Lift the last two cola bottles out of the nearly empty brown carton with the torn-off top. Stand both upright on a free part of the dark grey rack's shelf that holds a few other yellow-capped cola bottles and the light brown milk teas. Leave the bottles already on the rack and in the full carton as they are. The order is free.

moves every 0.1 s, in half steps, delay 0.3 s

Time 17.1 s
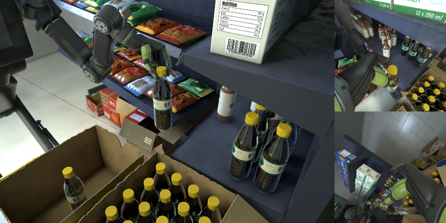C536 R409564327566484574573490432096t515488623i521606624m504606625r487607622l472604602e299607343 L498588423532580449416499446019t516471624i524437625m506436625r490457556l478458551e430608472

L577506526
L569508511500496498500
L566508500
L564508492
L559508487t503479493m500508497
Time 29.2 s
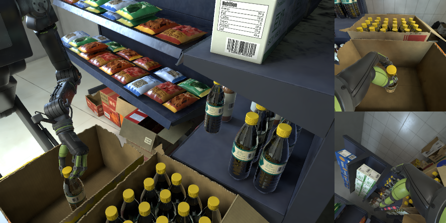C536 R409564327566484574573490432096t515488623i521606624m504606625r487607622l472604602e299607343 L418658380480580444406500534019t515470624i524438625m506434625r490460561l479460555e389628491

L519432510
L536422518500494500500r499499498l500499498
L549414522500490500500
L556412525498488500500
L558410524498488500500t504480493r500498499e544490485
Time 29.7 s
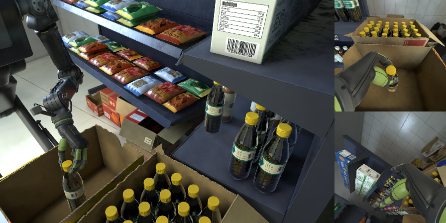C536 R409564327566484574573490432096t515488623i521606624m504606625r487607622l472604602e299607343 L420649381480580444406500533018t514470624i524438625m506435625r490459558l479459553e392628491

L560410526500488500500e551486481
L561410528500488500500e552484476
L561410528500488500500e551482472
L558410526500488500500e552478468
L560408526500488500500e554474468
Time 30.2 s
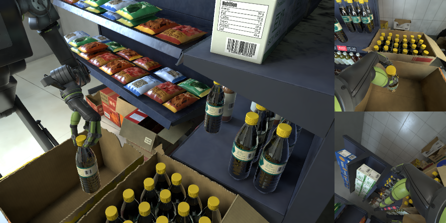C536 R409564327566484574573490432096t515488623i521606624m504606625r487607622l472604602e299607343 L435627387486580442403500522018t514470624i524438625m506435625r490457555l478458551e402625488

L563412527500486500500e556470467
L566416531500484500500e557468471
L569422536500482500500
L574428539500480498500
L578438540500478498500
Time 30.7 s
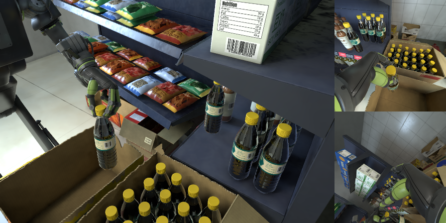C536 R409564327566484574573490432096t515488623i521606624m504606625r487607622l472604602e299607343 L453601395494580441400499509018t515470624i524438625m506435625r490457555l478458551e419617478

L584452545498474500500
L589466547498470500500
L592486551500466498500
L590500551500466498500e517486518
L590512545500466498500e514488515
